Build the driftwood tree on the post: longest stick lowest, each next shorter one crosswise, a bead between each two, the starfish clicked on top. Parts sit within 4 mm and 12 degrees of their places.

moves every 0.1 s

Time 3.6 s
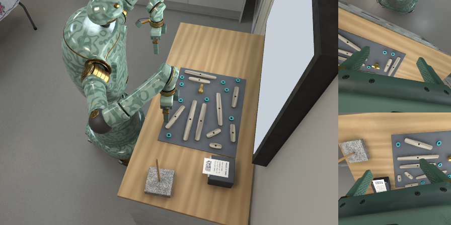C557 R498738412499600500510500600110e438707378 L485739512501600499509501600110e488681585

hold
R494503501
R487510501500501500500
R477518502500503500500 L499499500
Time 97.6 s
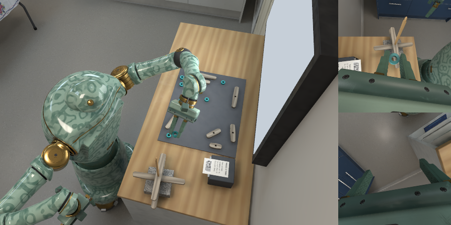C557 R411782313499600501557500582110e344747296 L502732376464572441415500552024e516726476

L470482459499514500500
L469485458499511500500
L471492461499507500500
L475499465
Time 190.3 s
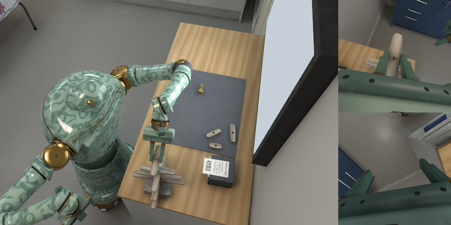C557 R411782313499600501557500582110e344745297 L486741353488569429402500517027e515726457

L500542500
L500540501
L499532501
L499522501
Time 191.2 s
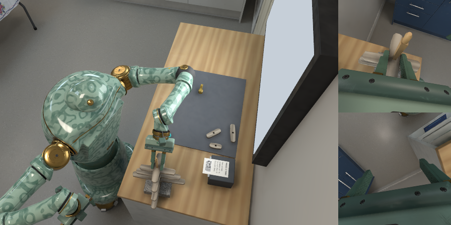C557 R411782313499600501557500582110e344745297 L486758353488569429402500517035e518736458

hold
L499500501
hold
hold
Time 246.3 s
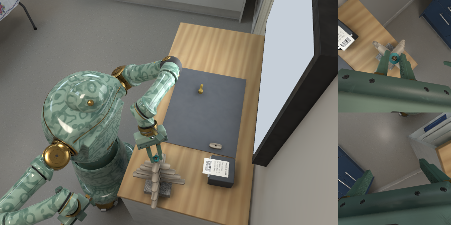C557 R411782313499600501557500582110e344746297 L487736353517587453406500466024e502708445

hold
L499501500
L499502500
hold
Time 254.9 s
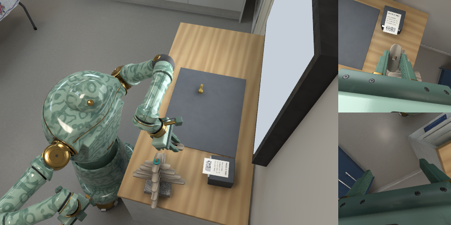C557 R411782313499600501557500582110e344745297 L505734366549587492484500401027e492700440

L460480475
L462492476
L473504482
L484511490
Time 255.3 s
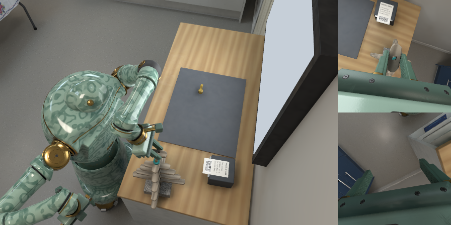C557 R411782313499600501557500582110e344745297 L489730356549587492484500401027e480698429

L493509496
L498504500
hold
hold
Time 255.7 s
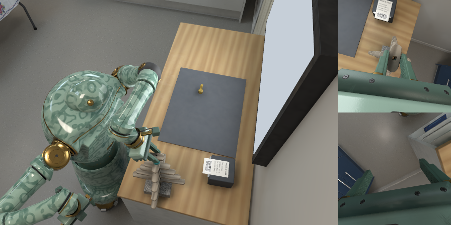C557 R411782313499600501557500582110e344745297 L488733355549587492484500401027e480699428

L499501500
L499504499
L499508499
L499511500
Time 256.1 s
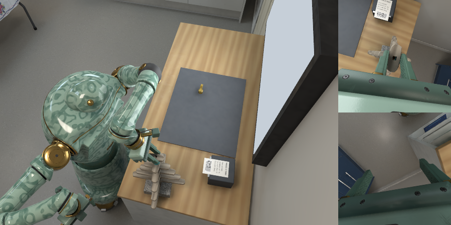C557 R411782313499600501557500582110e344745297 L487735354549587492484500401027e481700427

L500508501
L500503501
hold
L499500500
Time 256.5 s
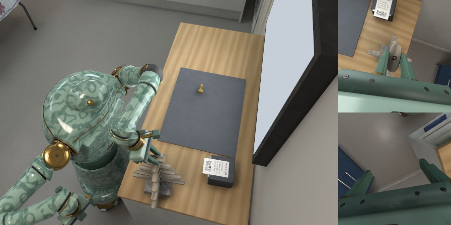C557 R411782313499600501557500582110e344745297 L487737354549587492484500401027e482700427

L499502500
hold
L500501501
hold
hold
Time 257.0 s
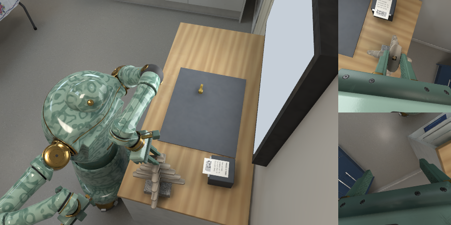C557 R411782313499600501557500582110e344745297 L487738354549587492484500401027e483701427

hold
L499506500
L500511500
L500509501
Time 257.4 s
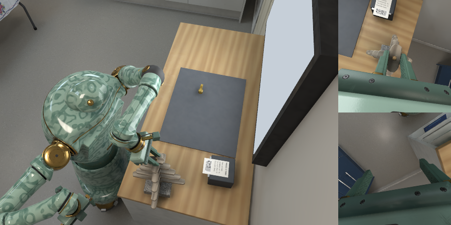C557 R411782313499600501557500582110e344745297 L487740354549587492484500401027e484702427

hold
hold
hold
L500500500500500500500
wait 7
L500500500500500500514
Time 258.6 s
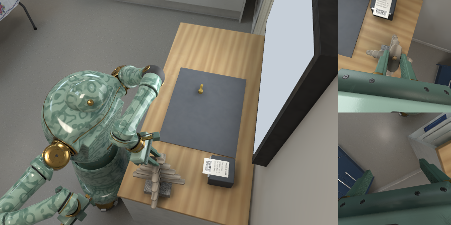C557 R411782313499600501557500582110e344745297 L488741354549587492484500401027e484702427

hold
hold
L499499501
hold
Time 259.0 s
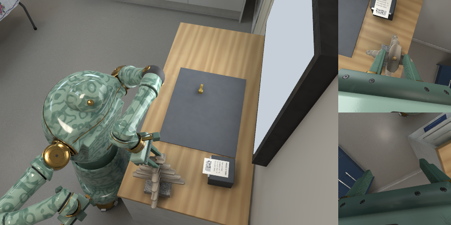C557 R411782313499600501557500582110e344745297 L487741354549587492484500401041e484702427

hold
L498498501
L489492502
L479485506
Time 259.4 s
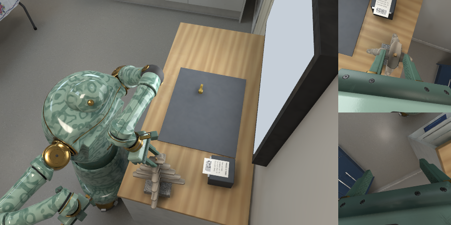C557 R412782313499600501557500582110e344745297 L485739355549587492484500401041e483701427

L479481519
L488482533500502501500
L505490544501507502500
L518499548501511503500
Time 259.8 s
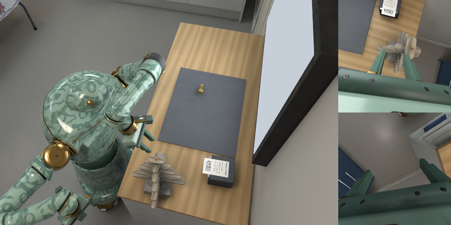C557 R411782313499600501557500582110e344745297 L482733369548587489477500403041e485696437

L524504548501514503500
L526505548502517503500
L526507548502518504500
L525508548502519504500
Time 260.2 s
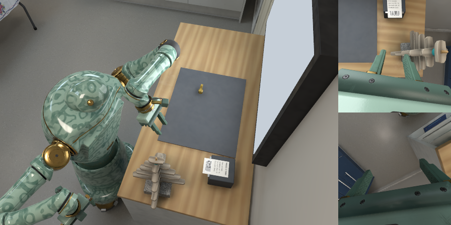C557 R411782313499600501557500582110e344745297 L493735389540589479454499411041e500701462

L525510547502519503500
L525512547503518503500
L524513547503518503500
L524514546503519503500
